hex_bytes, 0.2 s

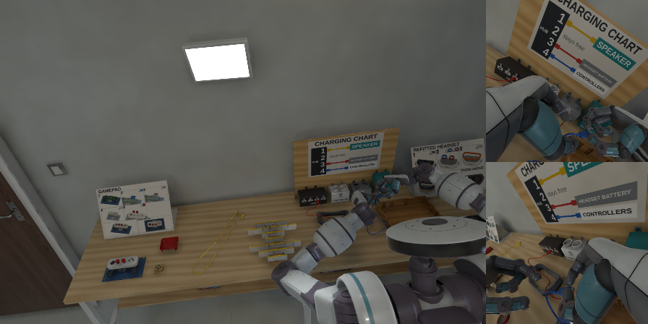R 592 1222 1314, -67 61 -42, -44 13 89, 0, tips 25 42 133, 28 69 135, 9 55 85. L 530 1192 1267, 76 49 44, 54 -10 -83, 18, tips 21 -31 153, 23 -85 155, 9 -55 93. Base. Camera 2186, -7 57 82, 99 12 0

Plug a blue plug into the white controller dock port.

80380480480080F80CFFF800800800800800800800800800807801935800800800D93800800800800800800800800800800800800
